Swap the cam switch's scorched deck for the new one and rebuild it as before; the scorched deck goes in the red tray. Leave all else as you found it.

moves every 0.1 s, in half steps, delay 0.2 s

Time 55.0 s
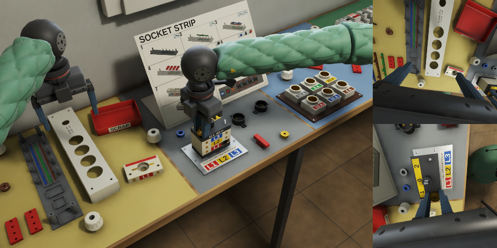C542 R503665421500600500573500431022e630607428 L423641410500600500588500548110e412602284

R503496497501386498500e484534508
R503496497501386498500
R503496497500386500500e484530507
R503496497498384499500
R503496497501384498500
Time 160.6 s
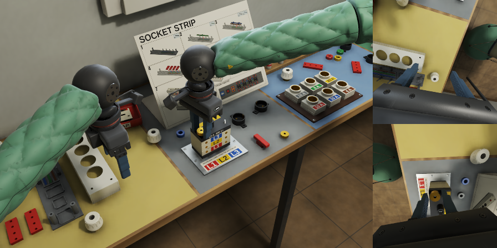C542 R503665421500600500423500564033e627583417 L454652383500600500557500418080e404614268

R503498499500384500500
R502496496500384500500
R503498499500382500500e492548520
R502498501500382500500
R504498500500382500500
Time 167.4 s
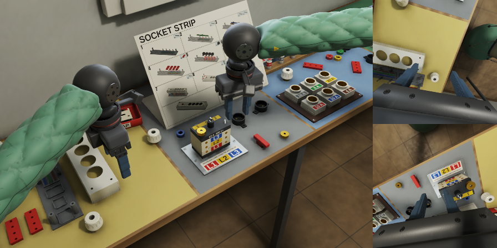C542 R533657429500600500415500447040e660597423 L454652383500600500557500418080e404614268

R608540531500412500500e589564499
R599540527501418498500e579558496
R585536524501430498500e565550494
R562532517500448500500e547540495
R544532509498464499500
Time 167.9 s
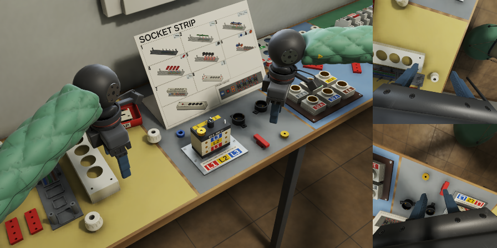C542 R557666437500600501469500405040e681609422 L454652383500600500557500418080e404614268

R522528505501480498500
R508522501
hold
hold
hold
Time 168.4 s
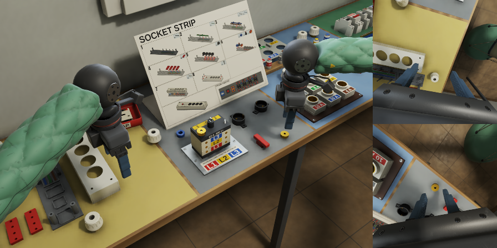C542 R565674439500600500492500400040e691616420 L454652383500600500557500418080e404614268

R501498498
hold
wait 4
R499496497
hold
hold
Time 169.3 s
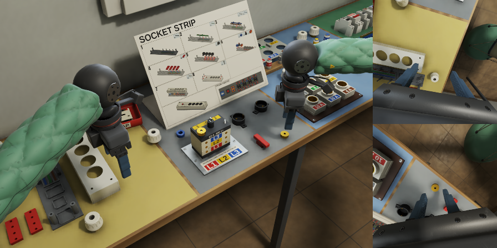C542 R565674439500600501492501400040e691616420 L454652383500600500557500418080e404614268

hold
R501512498
R501528498
R501544498
R499552497
R499548497e490518509
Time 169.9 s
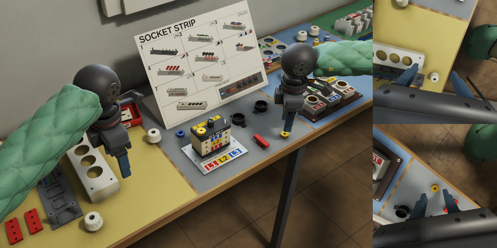C542 R565677439500600501492501400040e690617421 L454652383500600500557500418080e404614268

R501532498
R501514498
hold
R501498498
R501498498500500500460
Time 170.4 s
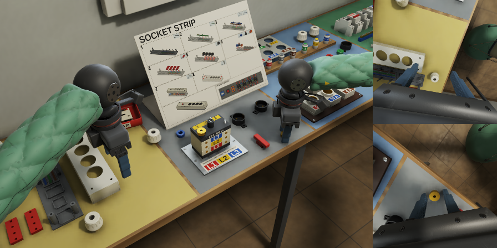C542 R565687439500600500492501400040e690621422 L454652383500600500557500418080e404614268

hold
hold
hold
hold
hold
hold
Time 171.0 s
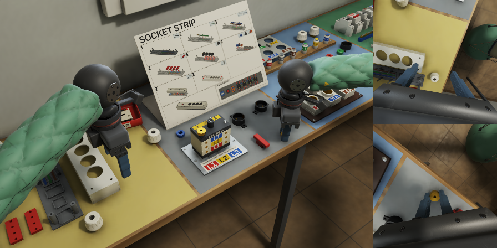C542 R565688439500600500492500400022e690621422 L454652383500600500557500418080e404614268

R501496498
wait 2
R501484498
R501468498500498500500
R499442497499494502500
R493424497500484500500
R481416494500462500500e471468503
R469428492500440500500
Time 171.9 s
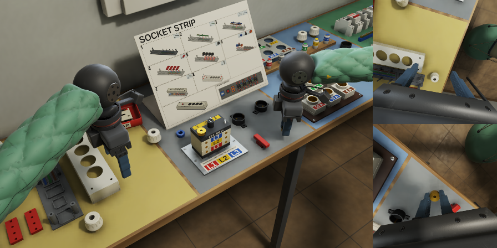C542 R565680439500600500495500400022e690619421 L454652383500600500557500418080e404614268

R458448492500422500500
R452464491500408500500e442498520
R452474491500402500500e440498519
R452474491500402500500e443500518
R453474489500402500500e439504518
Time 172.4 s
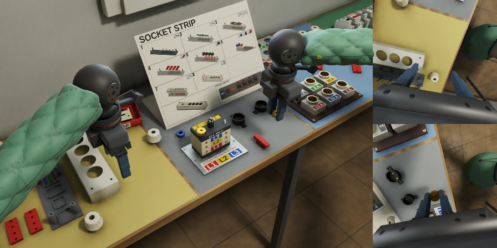C542 R553665437500600500564500423022e679613424 L454652383500600500557500418080e404614268

R453474489500402500500e441506517
R453474489500402500500e441510517
R452476491500404500500e442508515
R452478491500404500500e440508515
R453482489500404500500e441510513
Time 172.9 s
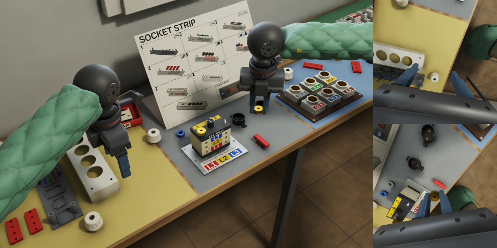C542 R541659435500600500600500494022e669613427 L454652383500600500557500418080e404614268

R454486490500402500500e441514513
R454490490502404501500e443516512
R454494492501402503500e439520512
R455498493500408500500e446522511
R462496493500422500500e451518508
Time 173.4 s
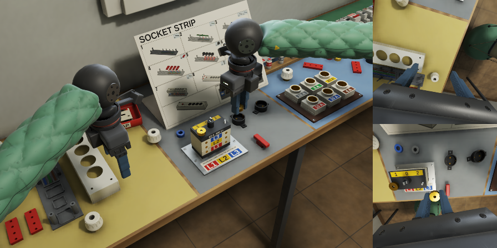C542 R527656433500600500560500580022e653615430 L454652383500600500557500418080e404614268

R473498493500440500500e461516506
R484508496500462500500
R494516498500480500500
R501522498
R503522499
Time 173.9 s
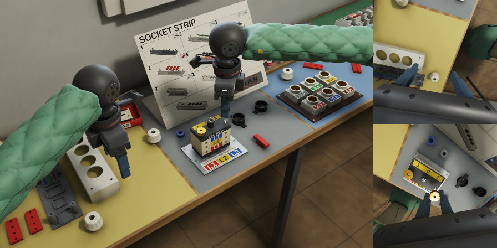C542 R520658432500600500516500599022e645618431 L454652383500600500557500418080e404614268

R503516499
hold
hold
hold
hold
hold
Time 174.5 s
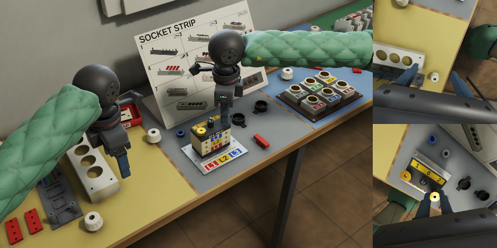C542 R520662432500600500516500599022e645620432 L454652383500600500557500418080e404614268

R504496500
hold
R504496500
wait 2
R503498499
R503500499
R502504501
R502504501
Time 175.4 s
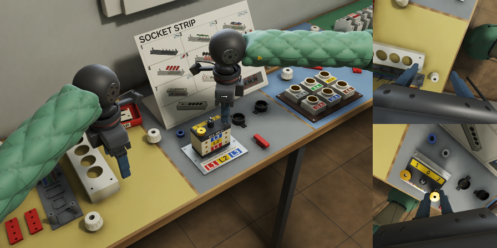C542 R520661432500600500516500599022e646620432 L454652383500600500557500418080e404614268

R503506499
R503506499
R503508499
R503506499
R503506499
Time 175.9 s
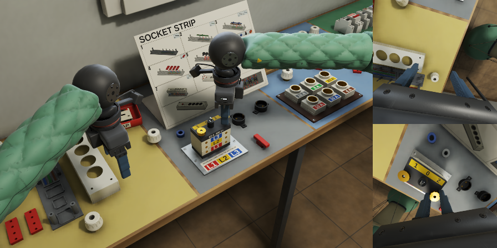C542 R520664432500600500516500599022e646622432 L454652383500600500557500418080e404614268

R503498499
hold
hold
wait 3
R503498499500506500500
R503498499500544500500
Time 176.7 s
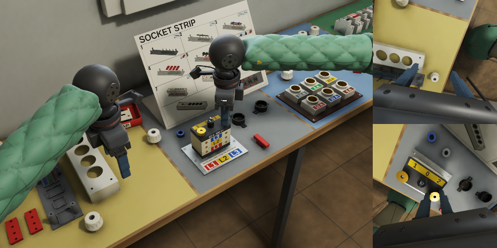C542 R520665432500600500516500599022e646622432 L454652383500600500557500418080e404614268

R503498499502584501500
R501498498502606501500e494488498
R501498498500610500500
R501498498500612500500e493484497
R501498498502614501500
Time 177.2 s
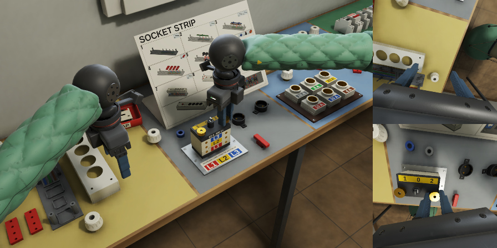C542 R520665432500600500569500572022e646620432 L454652383500600500557500418080e404614268

R501498498502614501500
R503498499500616500500e493486497
R503498499500616500500
R503498499502616501500e491480494
R502498501500614500500
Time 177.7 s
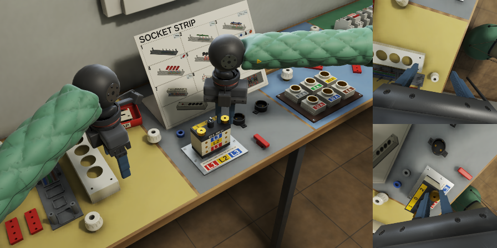C542 R519665432500600500597500476022e646615430 L454652383500600500557500418080e404614268

R502498501500614500500
R502498501502614501500e491480494
R502498501502616501500
R502498501500616500500e490478494
R503498499502616501500
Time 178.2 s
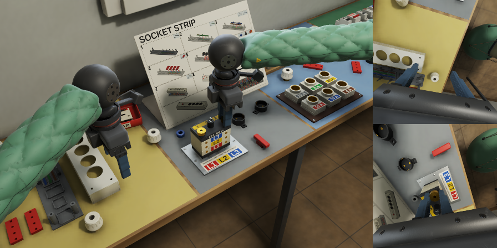C542 R519665432500600500527500404022e646608428 L454652383500600500557500418080e404614268

R503498499502614501500e490476492
R504498500500614500500
R504498500500614500500
R504498500500616500500e487474490
R504498500500616500500
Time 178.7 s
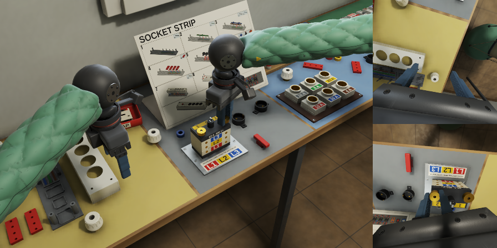C542 R519665432500600500429500429022e646600426 L454652383500600500557500418080e404614268

R503498499500618500500
R503498499500614500500e483472489
R503498497500614500500
R503498497500614500500
R503498497500614500500e481470484
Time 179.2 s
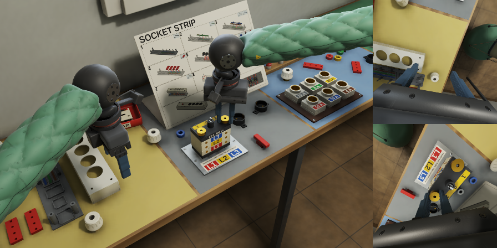C542 R520665432500600500404500528022e645592422 L454652383500600500557500418080e404614268

R503498497500614500500
R503498497500592500511
R503498499500548500500
hold
hold
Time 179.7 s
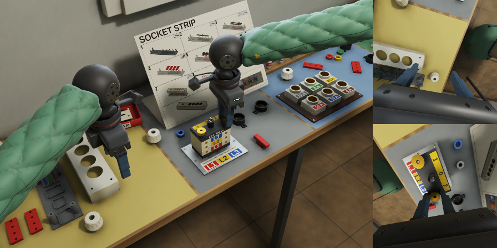C542 R520665432500600500463500593033e643582417 L454652383500600500557500418080e404614268

hold
hold
hold
R503496499500452500500
R503496499500406500500e497540523
R503498499500386500500
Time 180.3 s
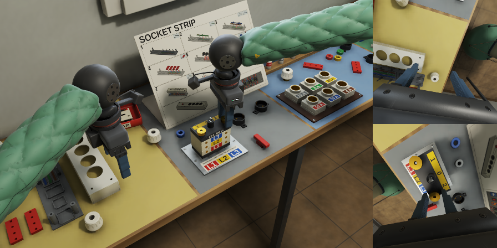C542 R520665432500600500465500594033e643581417 L454652383500600500557500418080e404614268

R503498499500386500500
R503498499500384500500e497548524
R503498499499386502500
R501496498499384502500e494542519
R503498499500384500500
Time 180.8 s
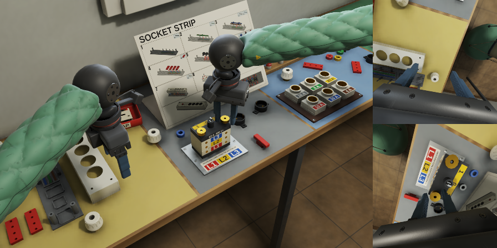C542 R520665432501600500403500525033e645591422 L454652383500600500557500418080e404614268

R503498499500386500500
R503498499500386500500e491540516
R503498499500384500500
R503496499500384500500
R503498499500386500500e490536513
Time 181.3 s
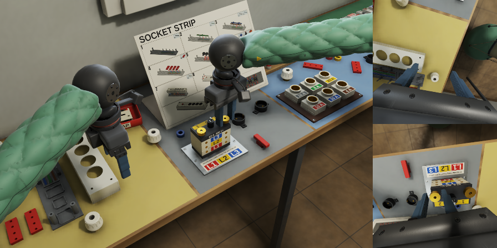C542 R520665432500600500431500428033e646600426 L454652383500600500557500418080e404614268

R503496499499384502500
R503496499500384500500e491532511
R503498499500386500500
R501498498500386500500e492530510
R503498499500384500500
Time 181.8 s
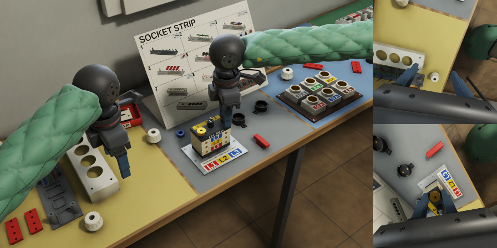C542 R520665432500600500530500404033e647608428 L454652383500600500557500418080e404614268

R503496499500384500500
R503498499500384500500e488530508
R503498499500386500500
R503496499500384500500
R503496499500386500500e486526507
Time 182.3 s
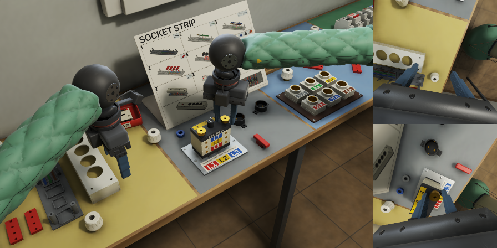C542 R520665432500600500598500478033e646614430 L454652383500600500557500418080e404614268

R503498499500386500500
R503496499500384500500
R503498499500394500479e487524506
R503498499500434500500
R503498499500472500500
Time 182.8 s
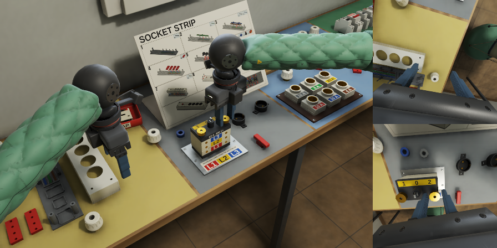C542 R520664432500600500566500575033e646621432 L454652383500600500557500418080e404614268

hold
hold
hold
R503496499500548500500
R503496499500594500500e492492499
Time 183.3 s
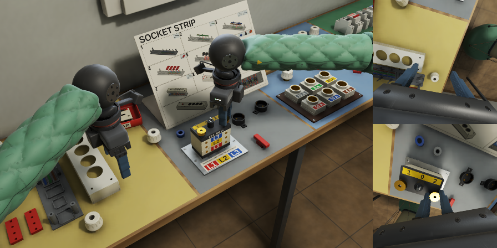C542 R520665432500600500541500591022e646621432 L454652383500600500557500418080e404614268

R503496499500614500500
R503496499500616500500e493484497
R503496499500614500500
R503496499500614500500e495482496
R503496499500614500500
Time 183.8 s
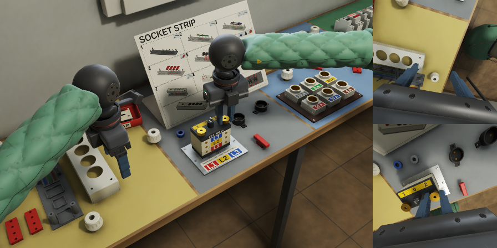C542 R520665432500600500596500528022e646618431 L454652383500600500557500418080e404614268

R503496499500614500500
R503496499500616500500e493482495
R503496499502614501500
R503496499502616501500
R503496499500616500500e491480494
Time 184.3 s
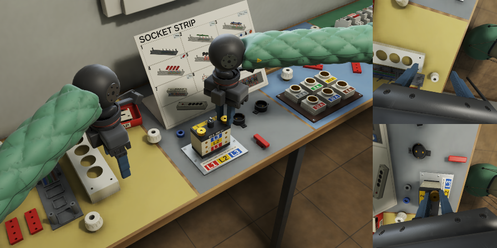C542 R520665432500600500572500430022e646612430 L454652383500600500557500418080e404614268

R503496499500614500500
R503496499500616500500
R503496499500614500500e488478493
R503496499500616500500
R503496499500614500500
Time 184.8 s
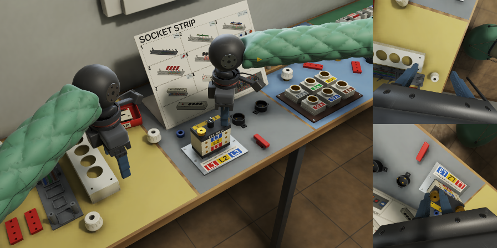C542 R520665432500600500474500403022e646605427 L454652383500600500557500418080e404614268

R503496499500616500500e487474490
R503496499500616500500
R503496499500616500500
R503496499500612500500e485472490
R503496499500616500500
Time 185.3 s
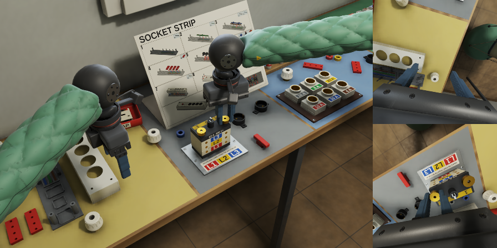C542 R520665432500600500403500475022e646596424 L454652383500600500557500418080e404614268

R503496499500616500500
R503496499500614500500e480470485
R503496499500616500500
R503496499500610500511
R503496499500570500500
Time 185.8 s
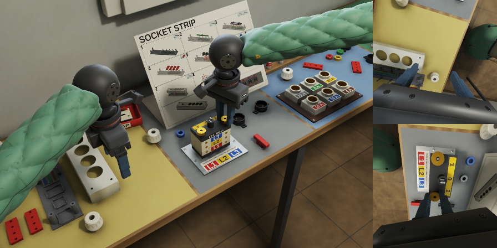C542 R520665432500600500430500571022e644587420 L454652383500600500557500418080e404614268

hold
hold
hold
R504498500500500500500
hold
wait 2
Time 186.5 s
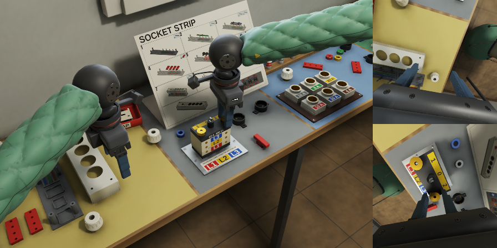C542 R520665432500600500465500594033e643582417 L454652383500600500557500418080e404614268

R503496499500454500500
R503496499500406500500e494540521
R503500499500386500500
R503498499500386500500
R503498499502384501500e495546522
R503498499500384500500
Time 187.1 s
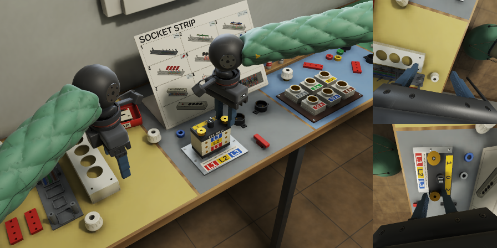C542 R520665432500600500422500562033e644587420 L454652383500600500557500418080e404614268

R501498498500384500500
R503496499500386500500e492540519
R503498499500384500500
R503498499500384500500e491540516
R503498499500386500500
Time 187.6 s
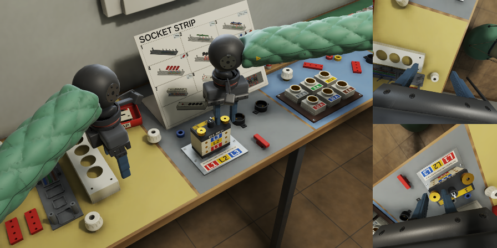C542 R520665432500600500407501463033e646597424 L454652383500600500557500418080e404614268

R503496499499384502500e495536513
R503498499500386500500
R503498499500384500500
R503498499500384500500e488536513
R504498500500386500500
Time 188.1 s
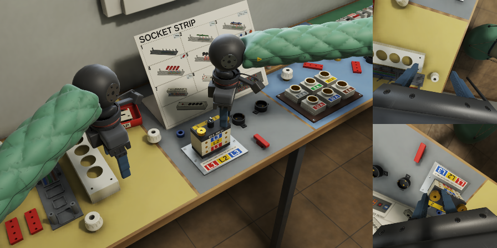C542 R520665432500600501498501400033e646607428 L454652383500600500557500418080e404614268

R503496499500384500500e490528509
R503498499500386500500
R501496498500386500500
R503498499500386500500e488528508
R503498499500384500500
